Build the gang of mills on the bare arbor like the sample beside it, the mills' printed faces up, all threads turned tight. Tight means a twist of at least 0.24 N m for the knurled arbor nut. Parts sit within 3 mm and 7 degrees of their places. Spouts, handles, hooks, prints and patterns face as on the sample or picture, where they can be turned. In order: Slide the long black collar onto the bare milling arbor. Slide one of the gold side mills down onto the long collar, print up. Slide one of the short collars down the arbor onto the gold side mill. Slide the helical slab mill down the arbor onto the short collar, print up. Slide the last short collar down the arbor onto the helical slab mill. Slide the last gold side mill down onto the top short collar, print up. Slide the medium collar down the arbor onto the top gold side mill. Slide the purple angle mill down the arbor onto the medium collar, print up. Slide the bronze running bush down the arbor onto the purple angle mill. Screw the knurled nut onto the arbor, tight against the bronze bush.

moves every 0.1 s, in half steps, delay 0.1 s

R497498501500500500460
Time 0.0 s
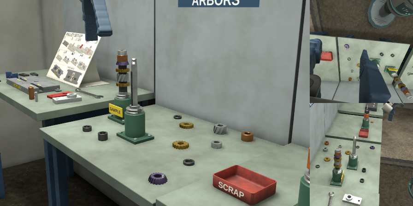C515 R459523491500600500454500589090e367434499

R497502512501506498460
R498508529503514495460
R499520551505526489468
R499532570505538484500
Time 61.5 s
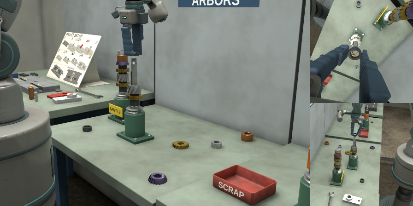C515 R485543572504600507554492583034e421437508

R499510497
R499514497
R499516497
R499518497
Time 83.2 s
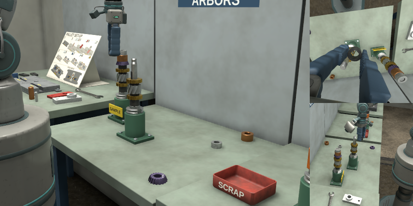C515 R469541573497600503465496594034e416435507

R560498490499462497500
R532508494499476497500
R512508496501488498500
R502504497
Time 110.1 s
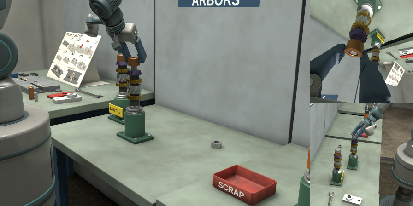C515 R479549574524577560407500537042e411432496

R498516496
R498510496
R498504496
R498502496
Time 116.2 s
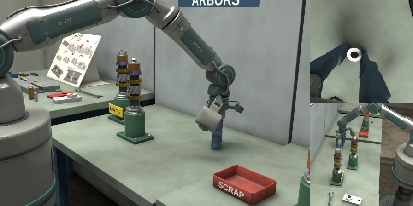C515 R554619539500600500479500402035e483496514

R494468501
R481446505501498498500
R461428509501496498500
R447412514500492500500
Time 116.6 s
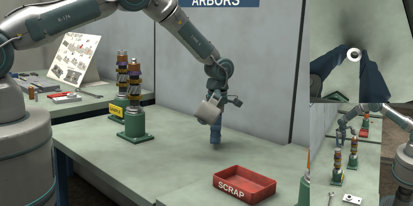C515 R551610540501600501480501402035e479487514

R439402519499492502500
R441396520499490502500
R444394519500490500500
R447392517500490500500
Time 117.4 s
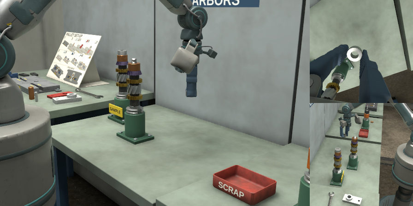C515 R529570548502600500495500400035e455456512

R436402524499486502500
R425412527500488500500
R414422529501488503500
R406434531501488503500
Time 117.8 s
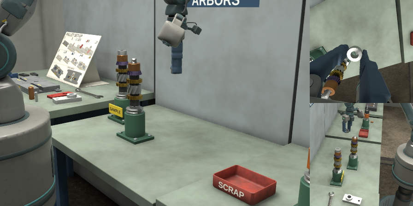C515 R515552553502600500503500400035e440445510

R401442531501490503500
R396454532499492502500
R394460531501492503500
R405472528501492503500
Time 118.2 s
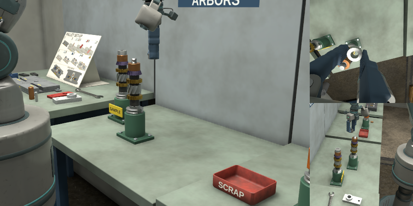C515 R495543560501600500510500401035e426438507

R421480522501494503500
R447496514501496503500
R470504507
R487506502502498501500
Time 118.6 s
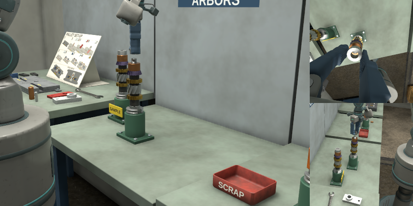C515 R483541563500600500513500401035e420436506

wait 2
R499496497
hold
R501498498
R501502498
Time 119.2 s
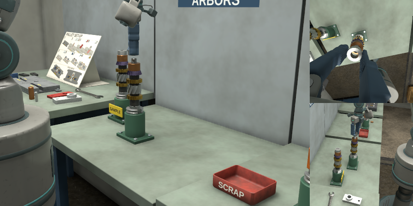C515 R483542564500600500514500401035e420436506

R501504498501500498500
R499506497
R499506497
R499506497
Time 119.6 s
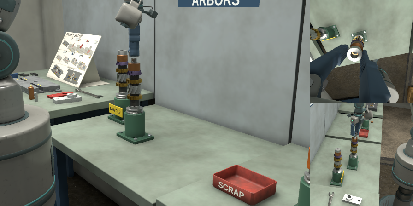C515 R483543564500600501514501401035e420436506

R499506497
R498506499
R498506499
R498508499
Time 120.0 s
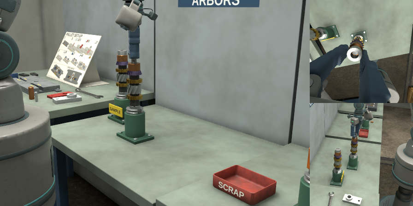C515 R483545564500600501514501401035e421436507

R499508497
R498506496
R498504496
R498502499
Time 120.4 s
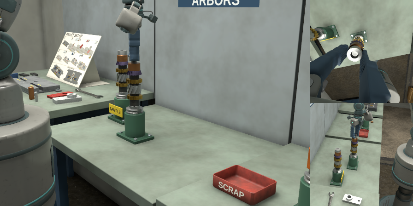C515 R483547564500600501514501401035e421436507

R498502499
hold
hold
R497500498500514500500
R495500497500530500500
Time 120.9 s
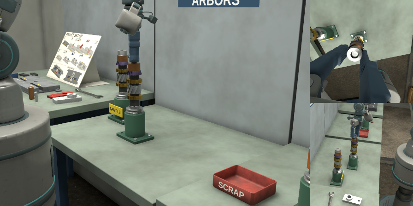C515 R483547564501600501513501401035e421436507

R492500498500552500500
R488500500500572500500
R486500501502592501500
R485500505502606501500
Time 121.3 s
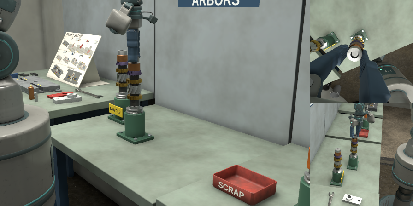C515 R481547564501600500466501406035e420436507

R486500508502612501500
R486500510502614501500
R490500513502614501500
R493500515502614501500
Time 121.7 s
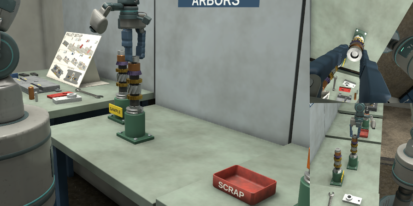C515 R479547566501600500415501448035e419436508

R496500514503612499500
R501500514503612499500
R503500514503612499500
R506500513501614498500
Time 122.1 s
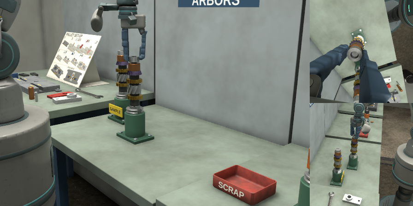C515 R478547569500600500403500523035e420437510

R510500511501614498500
R513500510501612498500
R515500507501612498500
R517500503501612498500
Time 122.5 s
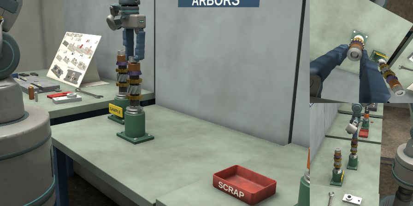C515 R480547572500600500446500584035e422438512

R516500501501614498500
R518500497501614498500
R518500494501612498500
R515500491501612498500
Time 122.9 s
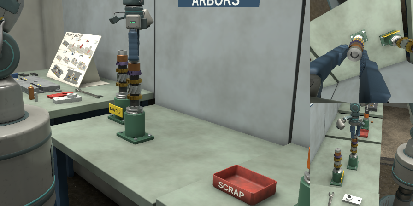C515 R483547572500600500521500598035e424439513

R515500488500612500500
R512500484500614500500
R510500483500614500500
R507500481498612499500
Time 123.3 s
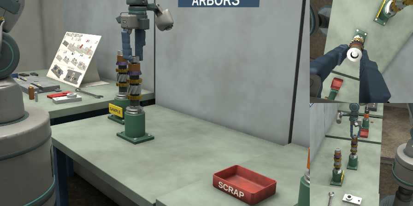C515 R486548570500600501584500555035e425439512

R503500480498612499500
R500500481500610500500
R497500482500596500500
R495500485500580500500
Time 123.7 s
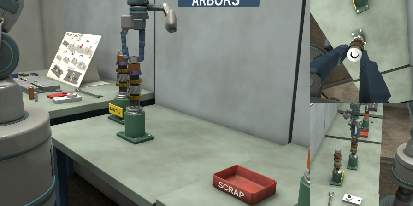C515 R487548567500600501598500482035e424438510

R496498488499558502500
R496498491499538502500
R499498494500518500500
hold
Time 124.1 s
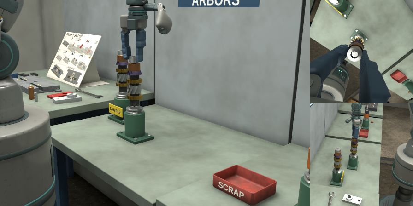C515 R486548566501600501585500448035e424438509

hold
R499500497500500500511
hold
hold
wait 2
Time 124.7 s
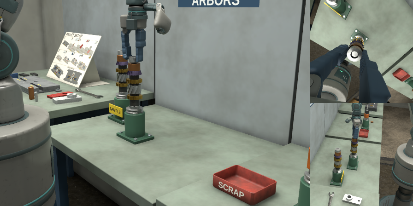C515 R486548566501600501585500447040e424438509

hold
R498496499500498500500
R499496497500494500500
R504496498500484500500
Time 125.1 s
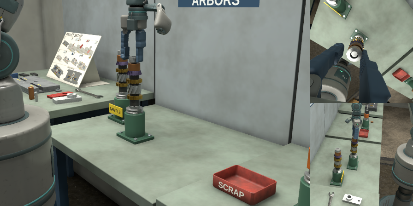C515 R486548566500600501585500448046e424438509

R506498501500460500500
R506498509500436500500
R503498514500412500500
R501496517500398500500
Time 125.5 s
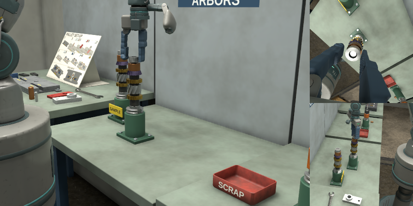C515 R488548567500600500599500485046e425439511

R497496517500392500500
R494498517501390498500
R489498514501390498500
R486498515501390498500
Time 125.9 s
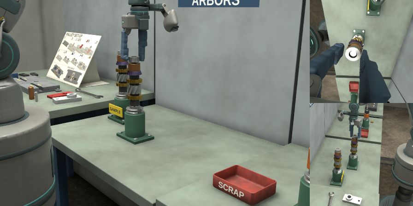C515 R487548571500600500582500557046e425440513

R484498511500390500500
R481498507500390500500
R479498504500390500500
R478496501500390500500
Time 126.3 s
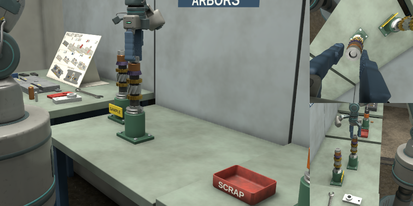C515 R483548573501600500510500600046e424439513

R479496496500388500500
R479496492500390500500
R480498487500390500500
R483498485499390502500
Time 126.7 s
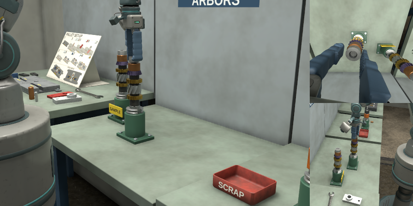C515 R480548572502600500446501584046e421438512

R487498483499390502500
R488498481499390502500
R490498478500390500500
R493498477500390500500
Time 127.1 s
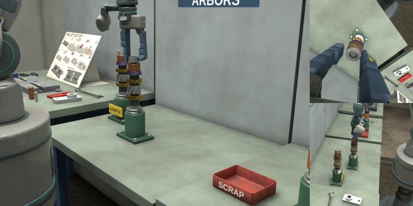C515 R477548569501600501401501513046e419436509

R500498477500390500500
R504496479500390500500
R508496479500388500500
R510498480498388499500
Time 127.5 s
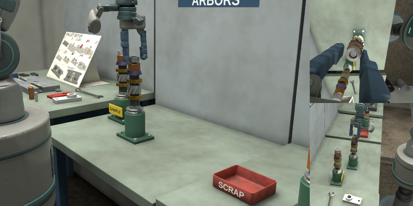C515 R478548565501600501414501449046e419436507

R513498482498390499500
R515498488498390499500
R517498492500390500500
R518498494500392500500
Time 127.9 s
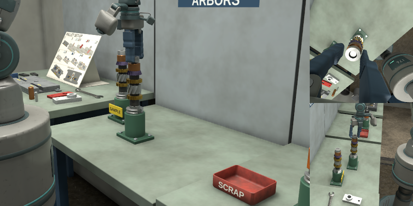C515 R481548563500600501474501403046e420436507

R517498496500404500500
R513496501499420497500
R508498502499444497500
R502498504500464500460
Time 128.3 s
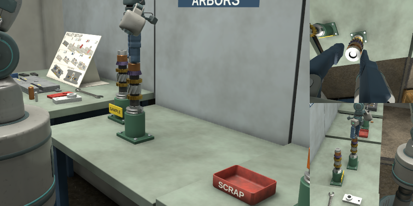C515 R484548563501600501530501405046e422437507

R499498502500482500460
R499498502500494500460
R499498497501500498464
R499498497500504500500
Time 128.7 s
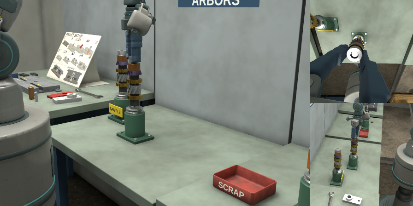C515 R484548564500600501538501407035e422437508

R498498496500514500500
R495498497500530500500
R490498496500554500500
R488498497500576500500
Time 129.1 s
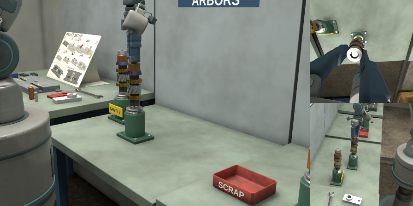C515 R483548564500600501519501402035e422437508

R485498498500598500500
R483498501500610500500
R483498504500616500500
R486498508500616500500
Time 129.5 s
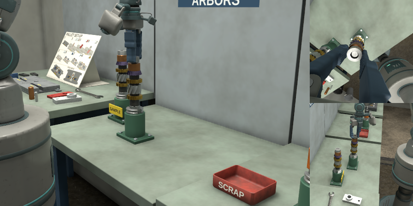C515 R480548564501600500449501414035e420436507

R486498510502616501500
R490498513502618501500
R493498515502618501500
R498498515502618501500
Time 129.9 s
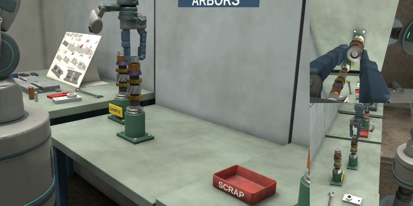C515 R478548567501600500402501478035e420436509

R501498514503616499500
R503498514503616499500
R508498514503618499500
R510498511501618498500
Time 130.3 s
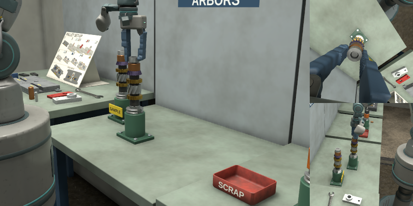C515 R479548571500600500417500555035e421437511

R514498508501618498500
R516498505501616498500
R517498503501616498500
R517498499501616498500
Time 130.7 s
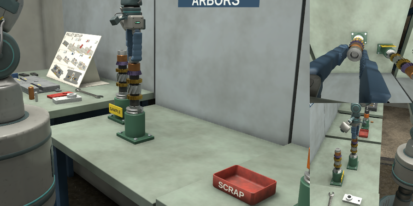C515 R482548573500600500493500600035e423439513

R518498494501618498500
R517498492501618498500
R515498488501616498500
R513498487500616500500
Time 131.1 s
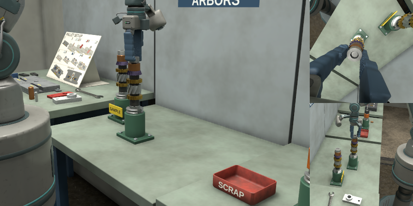C515 R486548571500600500568500574035e425439513

R510498483500616500500
R507498481500616500500
R503498480500616500500
R501498479500614500500
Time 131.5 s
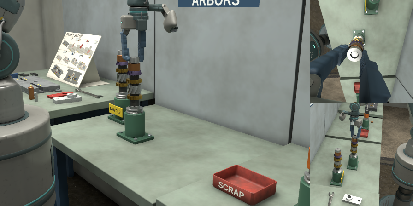C515 R487548569500600501599500512035e425439511

R497498482500602500500
R495498485500584500500
R496498488500560500500
R495498492500540500500
